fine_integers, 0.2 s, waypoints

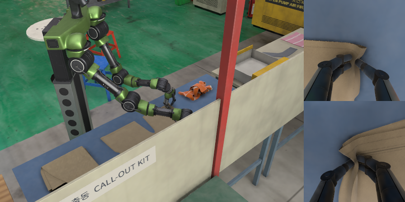R 746 -282 19, 0 0 -100, -87 -49 0, 4, tips 0 -8 146, 12 13 147, -12 13 147. L 585 73 18, 0 0 -100, 77 63 0, 6, tips 0 9 146, 12 -14 147, -12 -13 147. Base. Camera 606 -1665 1367, -7 80 -60, 100 6 -4
74629,-28196,1865,27111,-15820,43,437,0,-838,14643,1151,1315,14678,-1152,1304,14691,58463,7287,1812,13470,28372,-54,563,0,927,14607,1152,-1358,14658,-1151,-1333,14659,0,0,0

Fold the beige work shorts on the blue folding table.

74457,-28256,1444,27107,-15816,-17,0,0,-401,14547,1151,771,14681,-1151,839,14679,58298,7292,1330,13487,28406,-24,0,0,573,14508,1151,-949,14652,-1151,-837,14662,-2,-10,-3
